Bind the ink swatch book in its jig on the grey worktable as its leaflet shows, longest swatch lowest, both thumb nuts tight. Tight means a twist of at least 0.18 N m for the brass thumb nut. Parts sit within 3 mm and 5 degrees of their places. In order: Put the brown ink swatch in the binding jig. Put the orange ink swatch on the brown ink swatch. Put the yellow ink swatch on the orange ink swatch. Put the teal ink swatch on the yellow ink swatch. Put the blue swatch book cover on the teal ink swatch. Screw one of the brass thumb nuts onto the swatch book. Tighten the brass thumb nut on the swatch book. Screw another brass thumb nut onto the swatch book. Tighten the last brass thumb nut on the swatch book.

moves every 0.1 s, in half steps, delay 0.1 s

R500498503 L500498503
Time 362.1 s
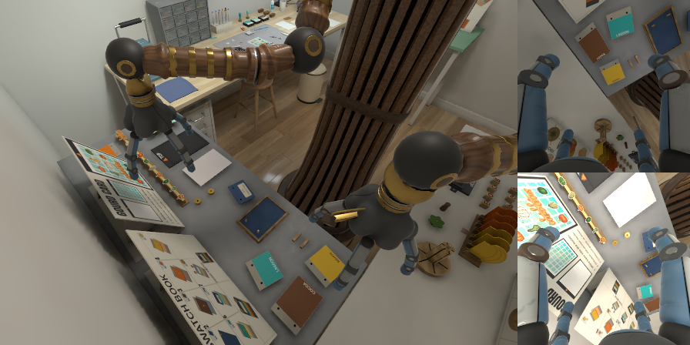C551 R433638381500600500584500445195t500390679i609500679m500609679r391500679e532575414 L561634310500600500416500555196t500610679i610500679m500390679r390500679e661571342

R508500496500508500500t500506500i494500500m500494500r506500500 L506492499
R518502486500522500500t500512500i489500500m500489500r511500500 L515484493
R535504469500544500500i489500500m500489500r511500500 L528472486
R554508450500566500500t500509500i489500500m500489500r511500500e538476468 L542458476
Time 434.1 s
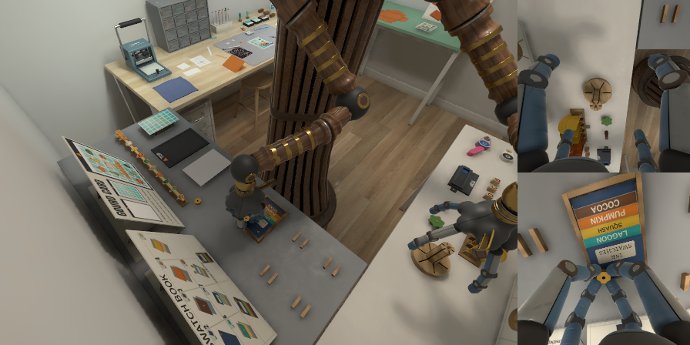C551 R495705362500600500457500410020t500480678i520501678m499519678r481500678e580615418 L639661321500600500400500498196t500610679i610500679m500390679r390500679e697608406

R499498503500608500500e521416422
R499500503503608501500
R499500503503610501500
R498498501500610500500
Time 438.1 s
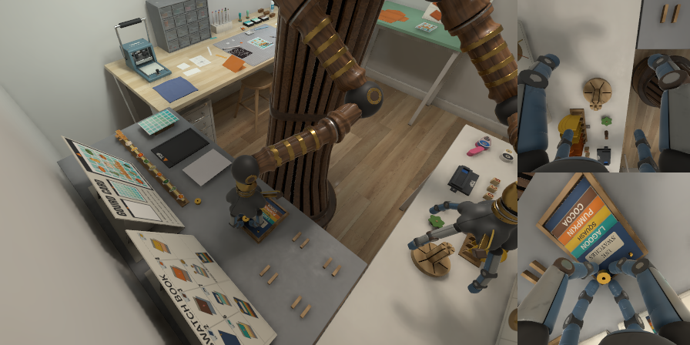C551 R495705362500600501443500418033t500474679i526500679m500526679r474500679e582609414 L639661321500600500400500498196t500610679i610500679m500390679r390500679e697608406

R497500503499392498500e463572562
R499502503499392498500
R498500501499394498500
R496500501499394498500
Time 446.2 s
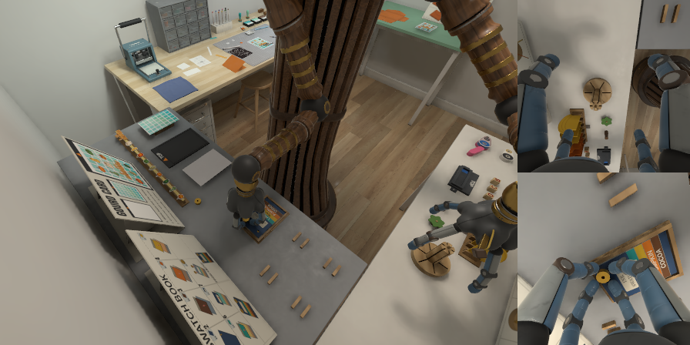C551 R495705362499600500592501462032t500474678i526500679m500526679r474499678e554644448 L639661321500600500400500498196t500610679i610500679m500390679r390500679e697608406

R497500503499394498500t500504500i491500500m500495500r504501500
R499500503499408498500t500504500i496500500
R499498503499448498500t500504500i495500500m500495500r504500500
Rt500499500i500500499m500495500r504500500
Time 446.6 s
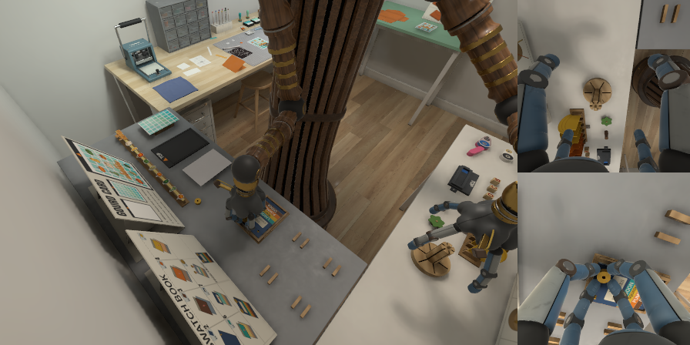C551 R495705362499600500590501543025t500478679i522500679m500522679r477500679e535652457 L639661321500600500400500498196t500610679i610500679m500390679r390500679e697608406

Rt500501499i498500499m500498499r501500499
Rt500505497i491500495m500492495r507500496
R496500501499514498500t500511495i484500492m500487492r513500493
R496500501499556498500t500512494i481500490m500484490r516500491
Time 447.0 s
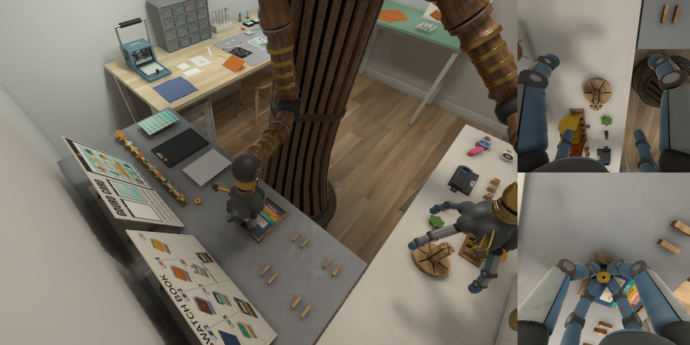C551 R495705362500600500589500545023t500478678i521500679m500520679r479500678e535652457 L640661321500600500400500498196t500610679i610500679m500390679r390500679e697608406

R499500503500594500500m500484491
R499500503501606502500i483500491r515499492
R500498500500608500500
R498498501500608500500
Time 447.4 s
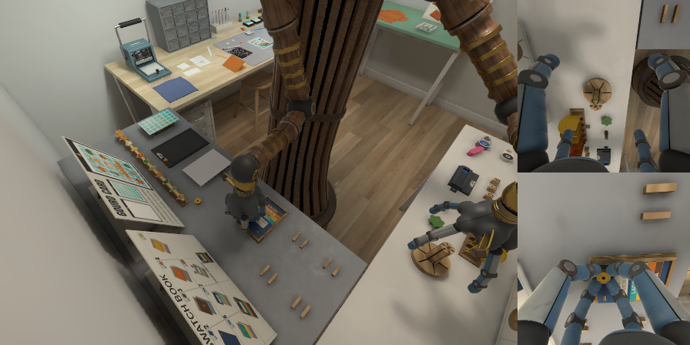C551 R495705362500600500599500486020t500480678i520500678m500520678r480501678e548647451 L639661321500600500400500498196t500610679i610500679m500390679r390500679e697608406

R499498503501608502500e585442435
R499498503501608502500
R499498503501608502500
R499498503501608502500
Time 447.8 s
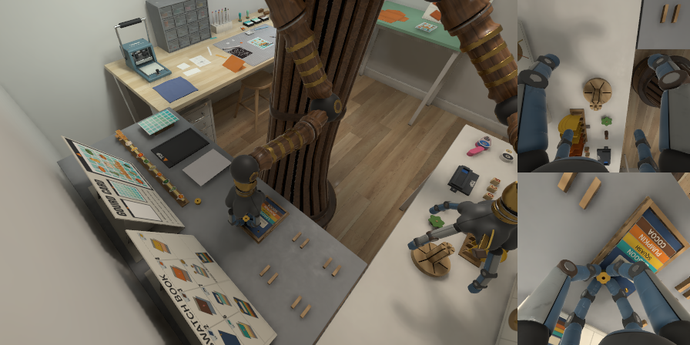C551 R495705362501600500556499417020t500480678i520500678m500520678r480501678e566635438 L639661321500600500400500498196t500610679i610500679m500390679r390500679e697608406

R497500503500608500500
R498500501500608500500
R499498503501608502500e540418422
R499498503501608502500
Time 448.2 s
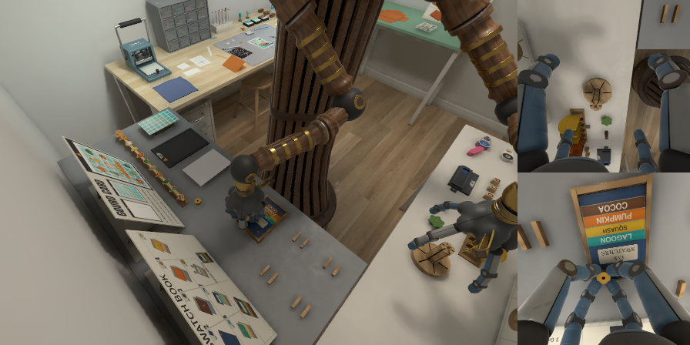C551 R495705362501600500476500403020t500480678i520500678m500520678r480500678e578620422 L639661321500600500400500498196t500610679i610500679m500390679r390500679e697608406

R499498503500608500500
R499498503502608499500
R499498503503608501500
R499498503501608502500
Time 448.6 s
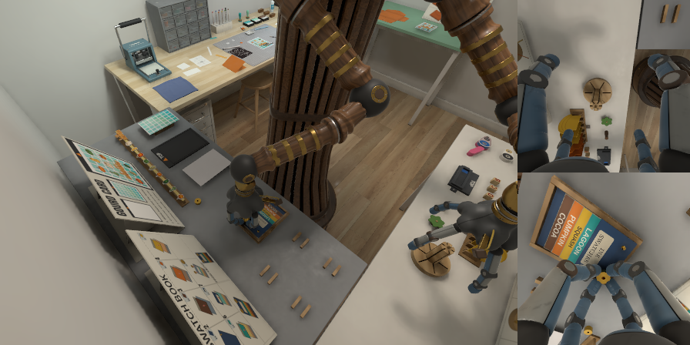C551 R495705362501600500412501453020t500480678i519500678m499520678r480500678e583602406 L639661321500600500400500498196t500610679i610500679m500390679r390500679e697608406

R499498503500608500500
R499498503500606500500e484422431
R498498501501606502500i484498492m502485492r515499492
R499498503502608499500
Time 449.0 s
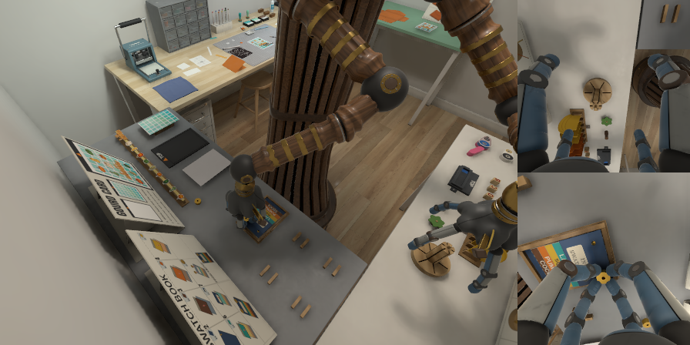C551 R495705362500600500410501544020t500480678i519500678m499520678r480500678e580581388 L639661321500600500400500498196t500610679i610500679m500390679r390500679e697608406

R499500503502608499500
R499500503501608502500
R501498502501608502500
R500498500500606500500e446434445
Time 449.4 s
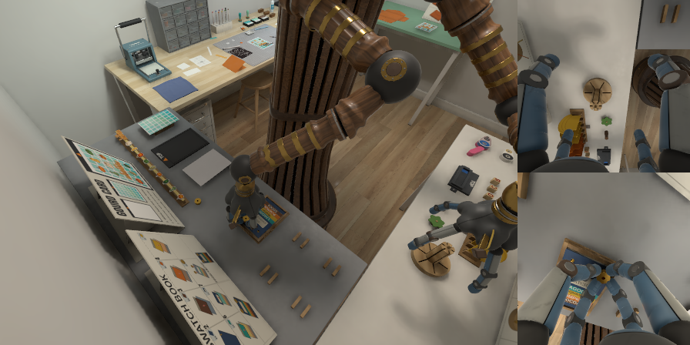C551 R495705362500600500473500596020t500480678i520500678m500520678r480500678e572566375 L639661321500600500400500498196t500610679i610500679m500390679r390500679e697608406

R498500501500606500500
R499500503502608499500
R499498503501594497500t500507497i489499494m501490495r510499495
R498498501500552500500t500502499i497500499m500498499r502500499
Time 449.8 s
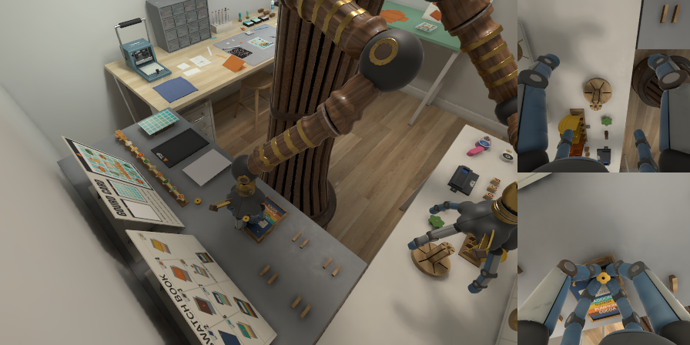C551 R495705362500600500552500585020t500480678i519500678m500520678r480500678e558553365 L639661321500600500400500498196t500610679i610500679m500390679r390500679e697608406

Rt500499500i501500500m500501500r499500500
R499500503500500500500t500498500i501500500m500501500r499500500
Rt500498500i502500500m500501500r498500500
Rt500498499i502500499m500502499r498500499
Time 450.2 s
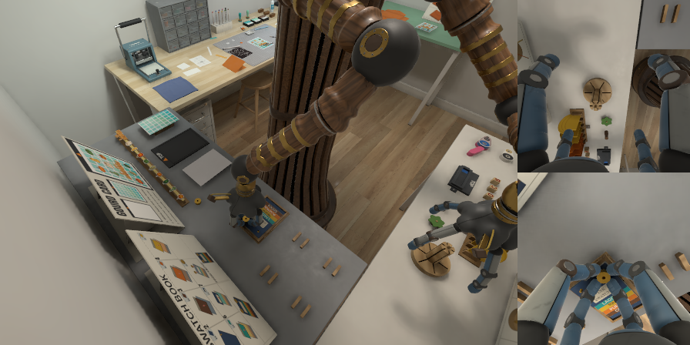C551 R495705362500600500564500577024t500478678i521500679m500522679r478501678e557552364 L639661321500600500400500498196t500610679i610500679m500390679r390500679e697608406

Rt500498499i502500499m500502499r498500499
Rt500499500r499500500
R499498503500486500500t500499501i503500501m500502501r499500501
R499498503500444500500t500499501i503500501m500502501r498499501
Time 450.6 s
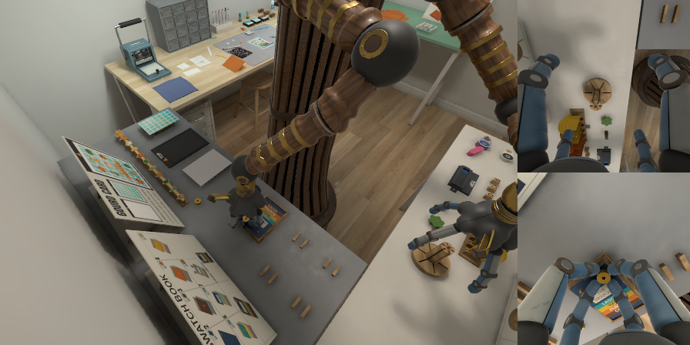C551 R495705362500600500563500577028t500476678i523500678m500523678r476501677e557552364 L639661321500600500400500498196t500610679i610500679m500390679r390500679e697608406

R499500503500408500500t500499501m500502501
R499500503500394500500t500499500e552562543
R499500503499392498500
R499500503499392498500t500499500m500501500
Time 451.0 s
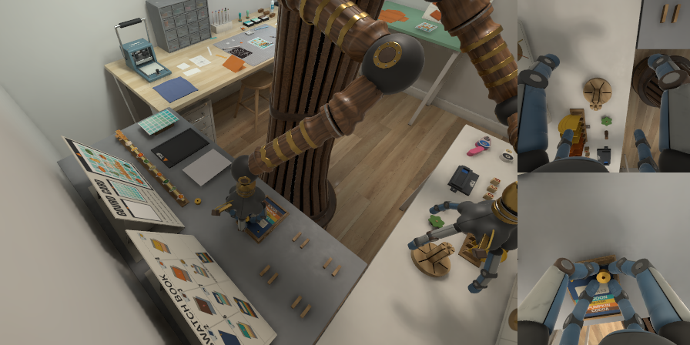C551 R495705362500600500508500600031t500475679i526500679m500525678r475500678e568561372 L640661321500600500400500498196t500610679i610500679m500390679r390500679e697608406

R496500501498392501500
R496500501497392499500
R499500503499394498500
R499500503500394500500e522568556
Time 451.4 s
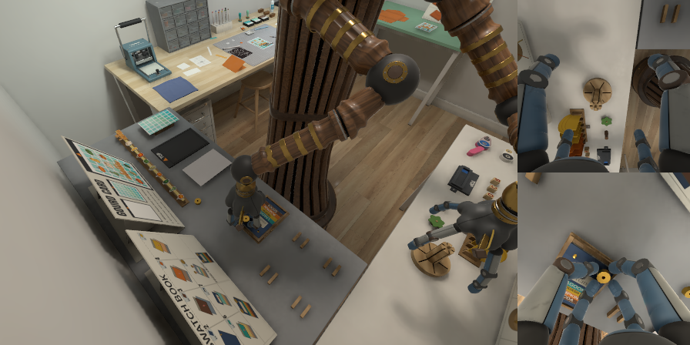C551 R495705362500600500431500572032t500474679i526500679m500526679r474500678e578577384 L639661321500600500400500498196t500610679i610500679m500390679r390500679e697608406

R498500501497392499500
R498500501497392499500
R497500503499394498500
R497500503499394498500
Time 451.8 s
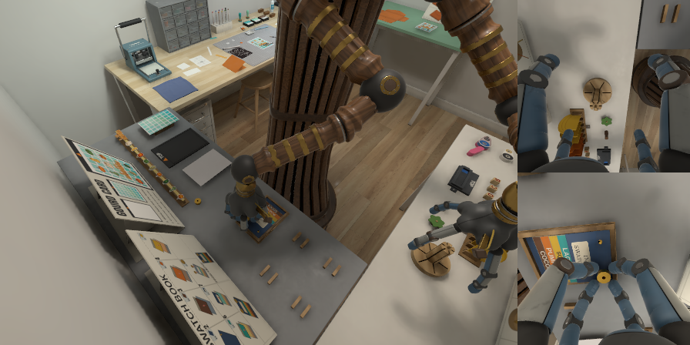C551 R495705362500600500400500497033t500474679i526500679m500526679r474500678e583593398 L639661321500600500400500498196t500610679i610500679m500390679r390500679e697608406

R496500501499392498500e493572562
R499500503499392498500
R499500503497394499500
R496500501497394499500
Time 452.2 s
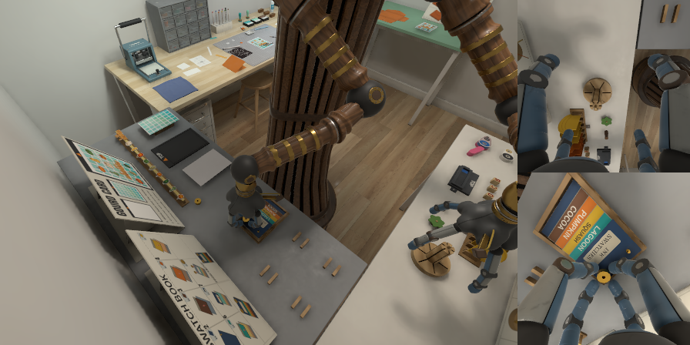C551 R495705362500600501435501424033t500474679i526500679m500526679r474500678e582610413 L639661321500600500400500498196t500610679i610500679m500390679r390500679e697608406

R496500501500392500500
R499502503500392500500e455570563
R499500503499394498500
R498500501499394498500
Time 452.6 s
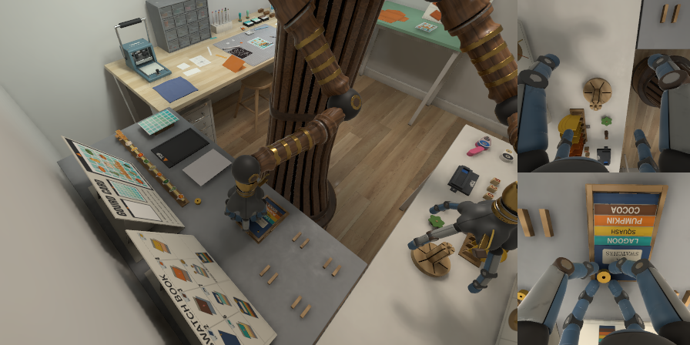C551 R495705362499600500523501403033t500474679i526500679m500526679r474500678e571630433 L639661321500600500400500498196t500610679i610500679m500390679r390500679e697608406

R496500501499392498500
R497500503499392498500
R499500503499394498500
R499500503501394497500e414548544
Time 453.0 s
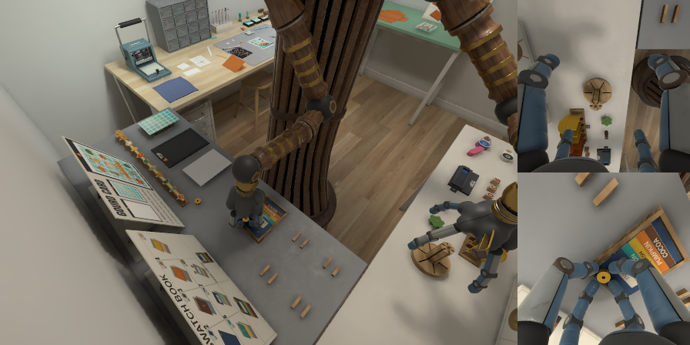C551 R495705362499600500583501444033t500474679i526500679m500526679r474500678e558641445 L639661321500600500400500498196t500610679i610500679m500390679r390500679e697608406

R497500503501392497500t500503500i496500499m500497500r503500500
R497500503499392496500t500505500i495500499m500496500r504500500
R496500501499408496500i495500500m500496500
R498498501499450498500t500505500i496500500m500495500r504500500
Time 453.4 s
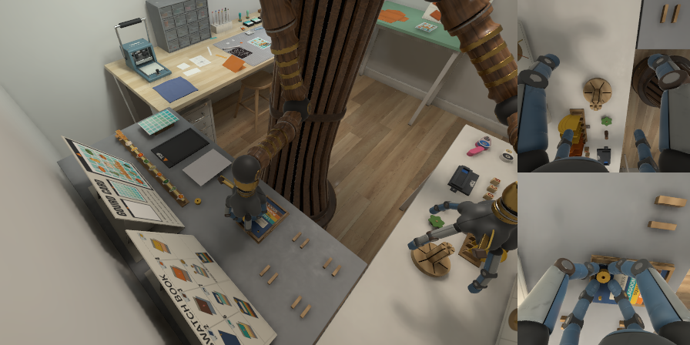C551 R495705362499600500595500532027t500477679i523500678m500524679r477500678e536652457 L639661321500600500400500498196t500610679i610500679m500390679r390500679e697608406

R499500503499486498500t500505500i496500500m500495500r504500500
R499500503t500502500i495500500m500495500r504500500
Ri498500499m500498499r501500499
R499500503500514500500t500506496i492500495m500492495r507500495
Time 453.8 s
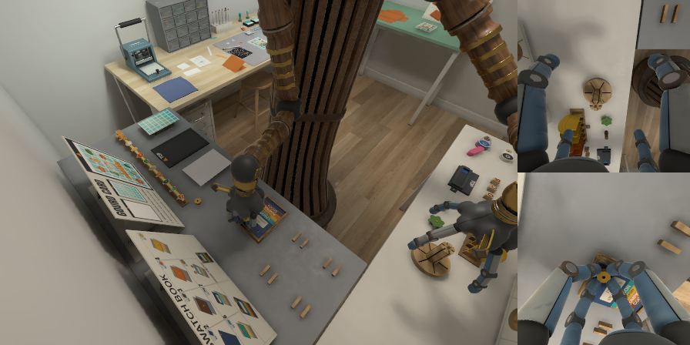C551 R495705362500600500589500545021t500480680i521500679m500520679r479500679e535652457 L639661321500600500400500498196t500610679i610500679m500390679r390500679e697608406

R499502503500556500500t500511494i486500491m500486491r514500492
R499500503500594500500t500513493i483501490m500483490r517500491
R498498501500608500500
R498498501500608500500r515499492
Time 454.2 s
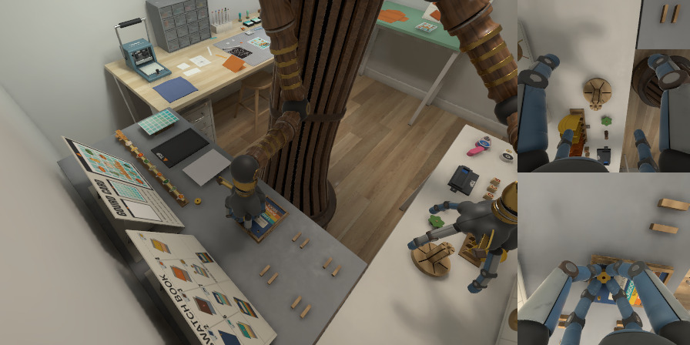C551 R495705362501600500600499497019t500481678i519499678m501519678r481500678e548647451 L639661321500600500400500498196t500610679i610500679m500390679r390500679e697608406

R499500503501608502500m499484491
R499500503501610502500t500511494
R499498503500610500500
R498498501500608500500e572430429
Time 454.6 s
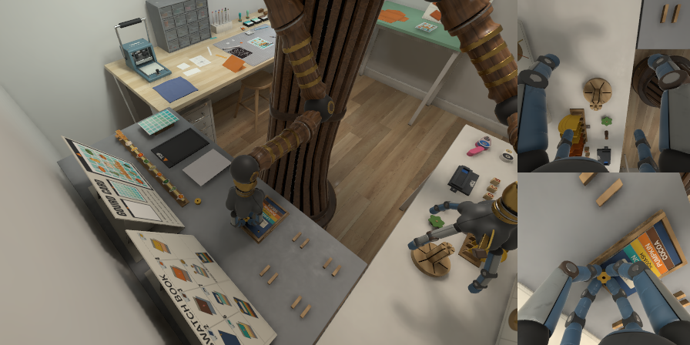C551 R495705362501600500564499423018t500481678i519500678m500519678r481500678e566636438 L639661321500600500400500498196t500610679i610500679m500390679r390500679e697608406

R498498501501608502500
R499498503501608502500
R499498503501608502500
R499498503501610502500
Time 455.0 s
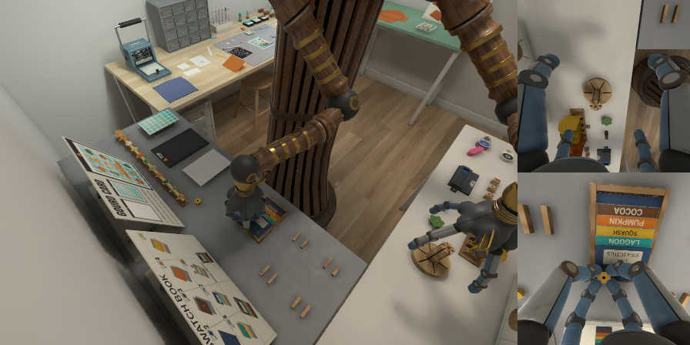C551 R495705362501600500497500400018t500481678i519499678m501519678r481500678e576624426 L639661321500600500400500498196t500610679i610500679m500390679r390500679e697608406

R498500501501610502500
R498498501500604500500e522422424
R499498503500586500500i484503491m497484491r515497492
R499498503500570500500
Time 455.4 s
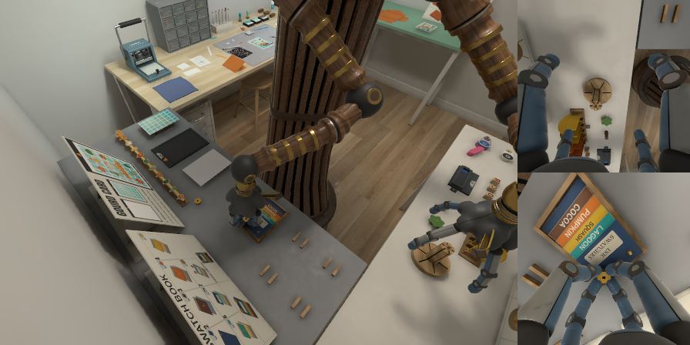C551 R495705362501600499420500440018t500481678i519498678m502519678r481501678e583604408 L639661321500600500400500498196t500610679i610500679m500390679r390500679e697608406

R498498501500564500500
R498500501503564501500
R498498501501564502500i484504491m496484491r514495492
R499498503500558500500
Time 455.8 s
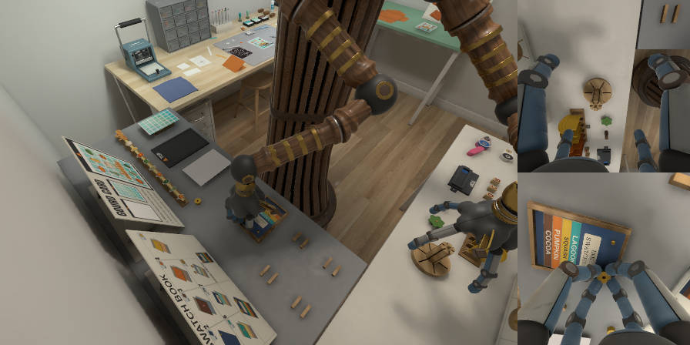C551 R495705362500600500401500486019t500481678i519498678m502519678r481502678e583594399 L639661321500600500400500498196t500610679i610500679m500390679r390500679e697608406

R498498501500542500500
R498498501500528500500i484506491m493484491r514493492
R499500503500524500500
R499500503500522500500i484508491r514492492
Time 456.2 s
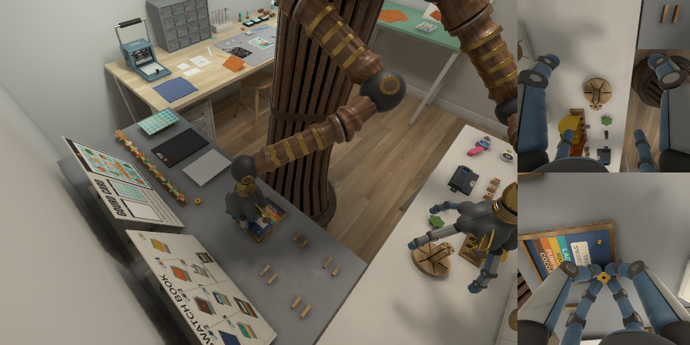C551 R495705362501600500401501513019t500481678i519497678m503519678r481502677e582590395 L639661321500600500400500498196t500610679i610500679m500390679r390500679e697608406

R498498501500522500500e496480482
R498498501500522500500
R499500503500494500500t501512493i484508491m492484491r514490492
hold
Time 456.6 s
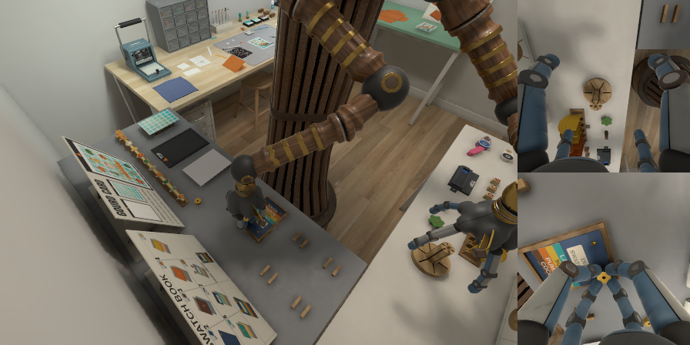C551 R495705362501600500404501529019t500481678i519498678m503519678r481502678e581586392 L639661321500600500400500498196t500610679i610500679m500390679r390500679e697608406

hold
hold
hold
R498500501500518500500t501512494i484508491m492484491r515491492
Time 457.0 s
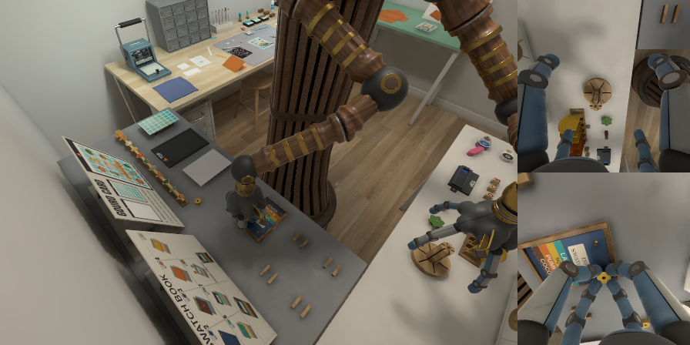C551 R495705362500600500402500522019t500481678i519499678m501519678r481501678e582588394 L639661321500600500400500498196t500610679i610500679m500390679r390500679e697608406

R498498501500534500500
R498498501500540500500
R499500503500540500500
R499500503500540500500
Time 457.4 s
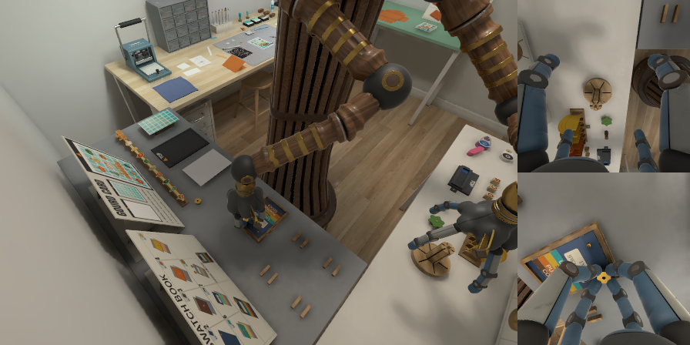C551 R495705362500600500411500546019t500481679i519499678m502520678r481501678e580583389 L639661321500600500400500498196t500610679i610500679m500390679r390500679e697608406

R499500503500540500500t501512493i484509491m490483490r515490491
R499500503500540500500
R498498501500540500500
R497500503500540500500t501511494i486510492m489482490r514498492
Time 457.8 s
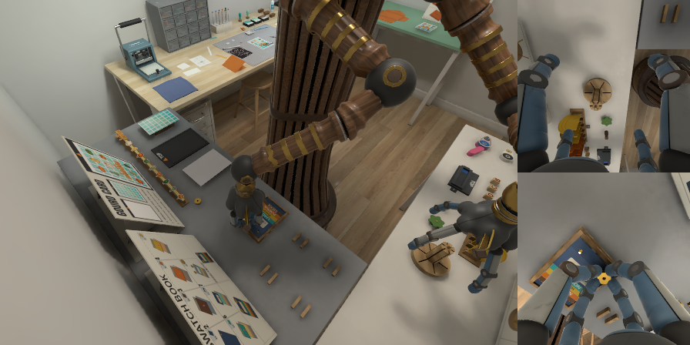C551 R495705362500600500426500567019t500482678i518499677m502521679r482492677e579579386 L639661321500600500400500498196t500610679i610500679m500390679r390500679e697608406

R498500507500538500500t501510495r514504493
R500498506500524500500t501509495i488510493r516504492
R500500506t501509495i489502494m488482490r517505491
Rt501510495i489498495r518505491
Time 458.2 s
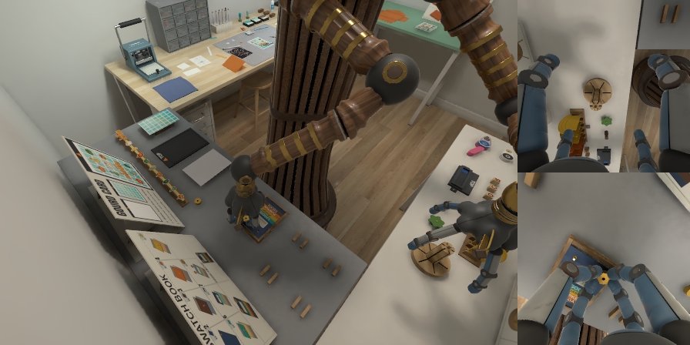C551 R495705362500600500442500581018t500483678i516506677m503521678r480493678e577574382 L639661321500600500400500498196t500610679i610500679m500390679r390500679e697608406

Rt501510494i489497494r517506491
R499500503500500500500t501510494i489496494r517507491
Rt501510494r517508491
Rt501509495i490495495r517509491
hold
R499500503t501509495i490494495r517510491
Rt501509495i490493495r517511491
Rt501509495r517512491
hold
Rt501509495i491495495m491482490r518509490
Rt500504498i495496498m496491496r509504496
R500500506t500499500i500501500m499500500r500499500
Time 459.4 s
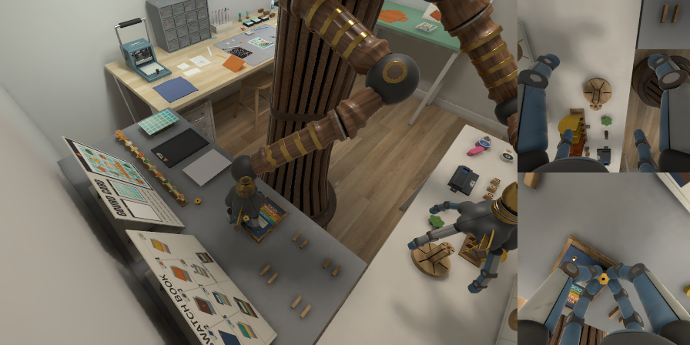C551 R495705362500600500442500581018t500483678i517504677m504521678r479497678e577574382 L639661321500600500400500498196t500610679i610500679m500390679r390500679e697608406

R500500506500502500500i501500500m499501500r499499500
Rt500499500i501500500m498502500r498500500
R499500504t500499499i501500499m498502499r498500499
Rt500497500i503500500m499503500r496500500
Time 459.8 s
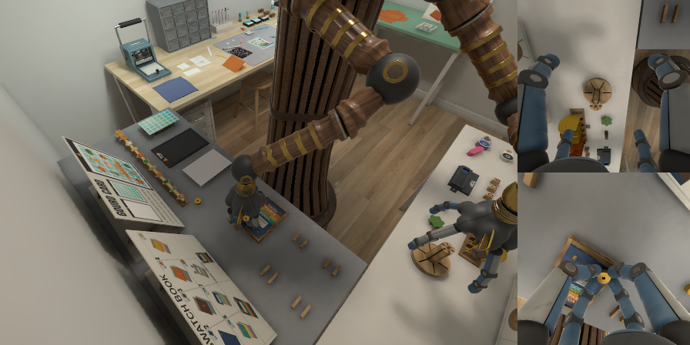C551 R495705362500600500443500582023t500480678i519504678m504523679r478496679e577574382 L639661321500600500400500498196t500610679i610500679m500390679r390500679e697608406

Rt500496499i503500499m500504500r497500500
Ri503500499m500503500
Rt500498500m500501500
Rt500498501i503498501m499500500r499502500
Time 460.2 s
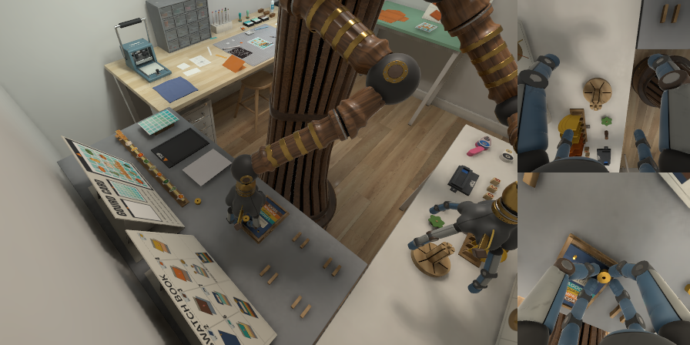C551 R495705362500600500443500582030t500476677i522504677m503526678r475496678e577574382 L639661321500600500400500498196t500610679i610500679m500390679r390500679e697608406

Ri503497501m498500500r499503500
Rt500498501i503497502r499503500
Ri502498501m498500500
Rr500501500
hold
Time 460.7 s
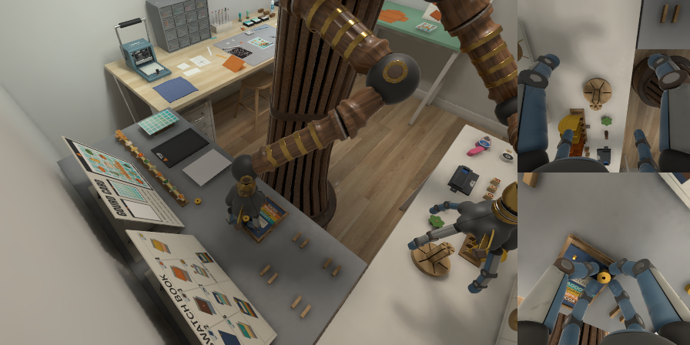C551 R495705362500600500443500582032t500474679i526501678m501526678r474499678e577574382 L639661321500600500400500498196t500610679i610500679m500390679r390500679e697608406

hold
Ri500499500
R499498503500476500500
R499498503500438500500
R497498503500416500500
R499500503499410498500
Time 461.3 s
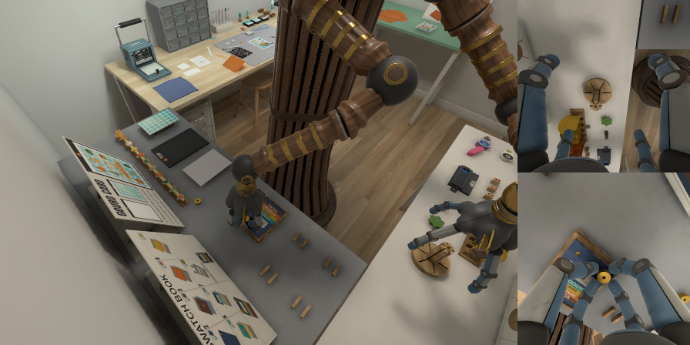C551 R495705362500600500426500567032t500474679i526500678m500526678r474499678e579578386 L639661320500600500400500498196t500610679i610500679m500390679r390500679e697608406

R498500501499410498500
R496500501500410500500e506558547
R496500501500410500500
R498500501499410498500
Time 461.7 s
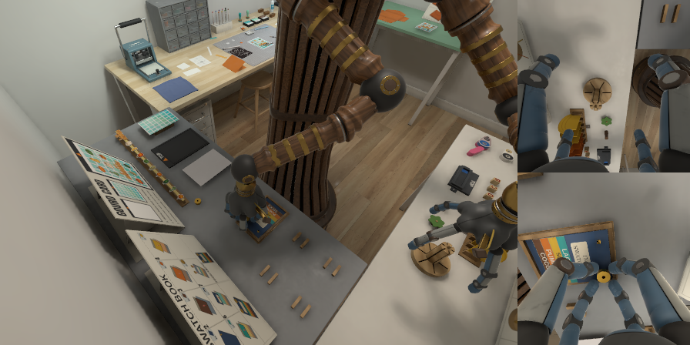C551 R495705362500600500400500503032t500474679i526500678m500526678r474499678e583592398 L639661321500600500400500498196t500610679i610500679m500390679r390500679e697608406

R499500503499410498500
R499500503499410498500
R499500503499412498500t500505500i495500500m500495500r505501500
R498502501499412498500i491500500m500491500r509501500
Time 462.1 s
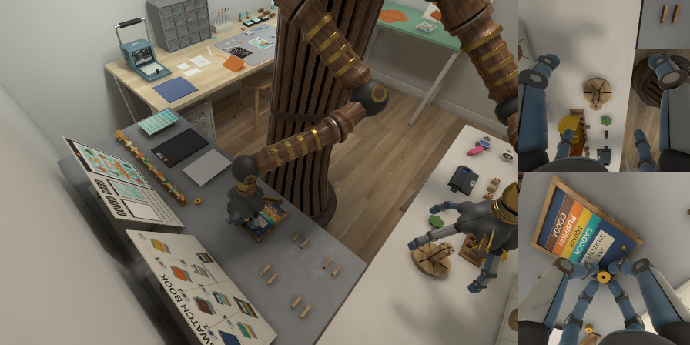C551 R495705362500600501428500431032t500474679i526500678m500526678r474499678e582610414 L639661321500600500400500498196t500610679i610500679m500390679r390500679e697608406

R498500501497434499500t500505500i496500500m500496500r504500500
R497500503499472498500t500505500i495500500m500495500r505500500
Rt500501499i499500499m500499499r502500499
Rt500504497i491500496m500491496r509500496
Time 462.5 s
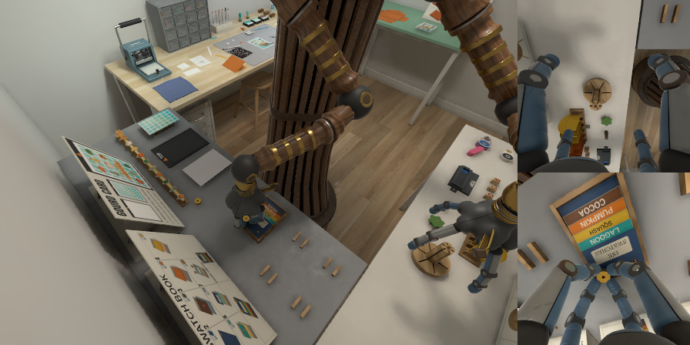C551 R495705362500600500459501409022t500480679i521500679m500521679r479500679e579617420 L639661321500600500400500498196t500610679i610500679m500390679r390500679e697608406

Rt500508495i485500492m500485492r515500492
R498500501498516501500t500512494i482500490m500482490r518500490e507484483
R499498503498542501500t500511494
R499498503500558500500m499484491
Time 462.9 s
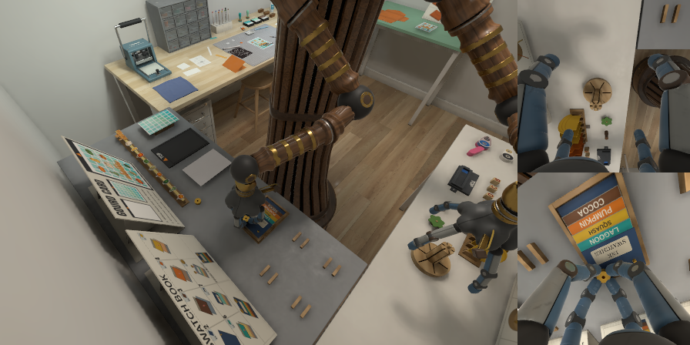C551 R495705362500600500455500411019t500480678i519499678m501519678r481500678e580615418 L639661321500600500400500498196t500610679i610500679m500390679r390500679e697608406

R498500501502560499500i483503491m497484491
R498498501500550500500i483505490m494483491r516495491
R498498501500534500500i483508490m492484491r516493491
R499498503500524500500i484510491r517490490
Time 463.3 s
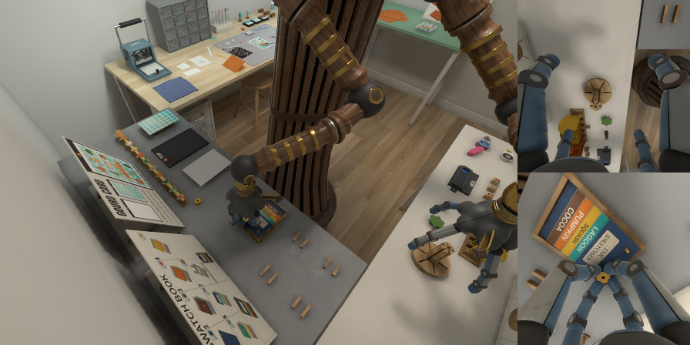C551 R495705362501600500423500437019t500480678i518495678m505518678r481505678e582607410 L639661320500600500400500498196t500610679i610500679m500390679r390500679e697608406

R499498503500522500500
R499500503500498500500i485512491m490484491r518487490
hold
R499498503i486505492m488485492r518486490
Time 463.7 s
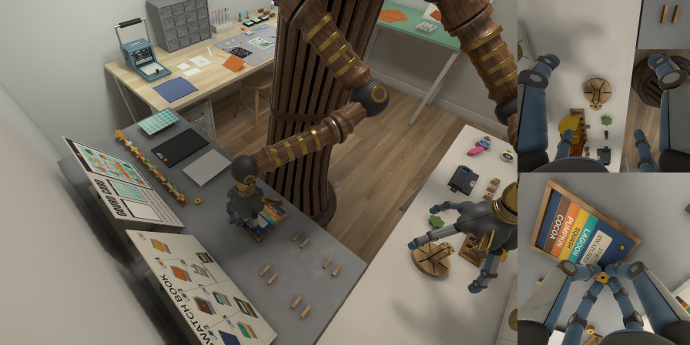C551 R495705362500600500417500445018t500480678i518500678m505518678r480505678e583605409 L639661321500600500400500498196t500610679i610500679m500390679r390500679e697608406

hold
Ri487501493
hold
R499500504500514500500i488501494m488486492r519487489
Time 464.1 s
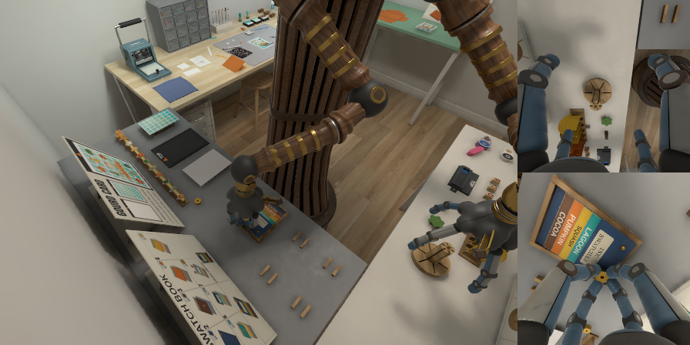C551 R495705362500600500418500443019t500479678i517503677m499517678r480503679e583605409 L639661321500600500400500498196t500610679i610500679m500390679r390500679e697608406

R500500506500530500500m494487492
R500500506499536498500
R499500504499538498500i486501492m499486492r518495490
R501500504500538500500
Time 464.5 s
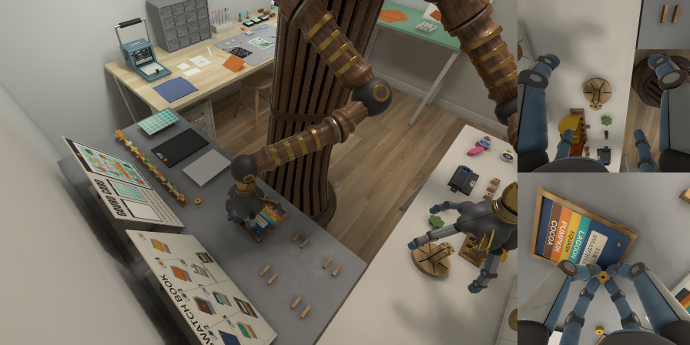C551 R495705362501600500408500461019t500480678i519501678m498518678r481496678e583602406 L639661321500600500400500498196t500610679i610500679m500390679r390500679e697608406

R501500504500536500500i484502491r518497490
R501500504500524500500
hold
hold
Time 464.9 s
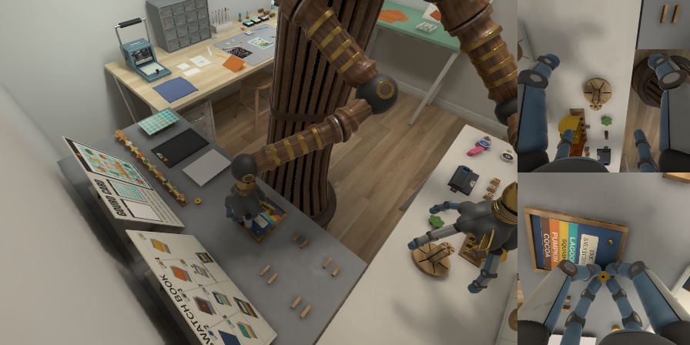C551 R495705363500600499402500481019t500480678i520499679m501519678r481499678e583597402 L639661321500600500400500498196t500610679i610500679m500390679r390500679e697608406

R501500502502516499500i483505491m493484491
R501500502502530499500
R501502502501536497500
R501502502501536497500
